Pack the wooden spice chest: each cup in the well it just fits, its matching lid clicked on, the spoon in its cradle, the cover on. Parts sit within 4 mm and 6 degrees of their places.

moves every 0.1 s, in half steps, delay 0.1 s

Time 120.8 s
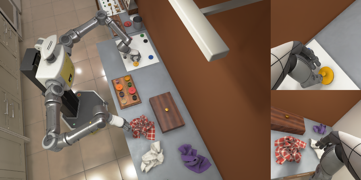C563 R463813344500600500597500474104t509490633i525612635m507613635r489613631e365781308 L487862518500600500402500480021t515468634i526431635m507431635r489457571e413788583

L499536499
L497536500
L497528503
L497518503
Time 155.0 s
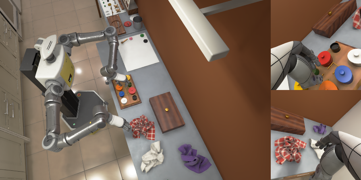C563 R463813344500600500597500474104t509490633i525612635m507613635r489613631e365781308 L462852447504600498400504498023t515470634i526431636m507430635r489457571e437785534

L533498600501488501500
L533498600501490501500
L535498602501488501500e470502578
L535500602500488500500
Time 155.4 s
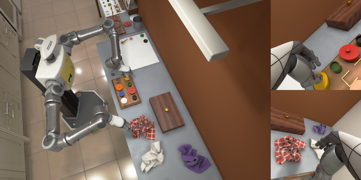C563 R463813344500600500597500474104t509490633i525612635m507613635r489613631e365781308 L470852469503600499401503490021t516468634i526431636m507430635r489457571e431784552

L535500602500488500500
L533496600500488500500
L533498600501488501500
L533498600501488501500
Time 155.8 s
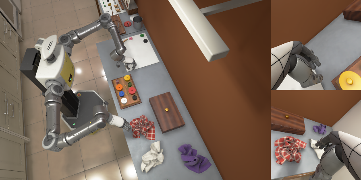C563 R463813344500600500597500474104t509490633i525612635m507613635r489613631e365781308 L477852491503600499402503481021t516468634i526431636m507430635r489457571e423784568

L533498600500488500500
L535498602500488500500
L535498602500488500500
L532500602500488500500
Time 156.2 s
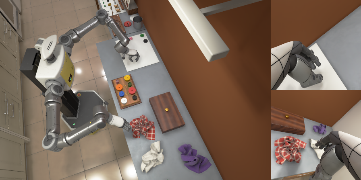C563 R463813344500600500597500474104t509490633i525612635m507613635r489613631e365781308 L485851513502600500404502472021t516468634i526431636m507430635r489457571e415783580

L532498602500488500500
L533498600500488500500
L533498600500488500500
L535498602501490499500
